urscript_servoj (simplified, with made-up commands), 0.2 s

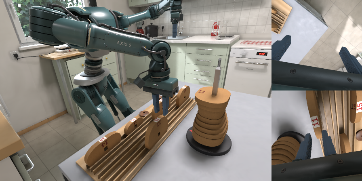R joints 100 68 -117 97 90 -71 -38, 453 -391 140, 4 -1 -100, -92 39 -4, 24. L joints 104 40 -86 97 102 -102 58, 463 176 343, 0 0 -100, 0 100 0, 110. Torso joints 409. Base. Camera 517 -852 433, -29 86 -41, 96 28 -8
right: servoj([1.7442, 1.1806, -2.0345, 1.6990, 1.5719, -1.2324, -0.6608])
right: rq_move(200)
left: servoj([1.8124, 0.7034, -1.4957, 1.6889, 1.7847, -1.7762, 1.0147])
left: rq_move(0)
set_torso([0.409])
set_base([0.000, 0.000, 0.0000])

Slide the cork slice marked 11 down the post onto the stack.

right: servoj([1.7389, 1.1752, -2.0317, 1.6763, 1.6017, -1.2545, -0.6869])
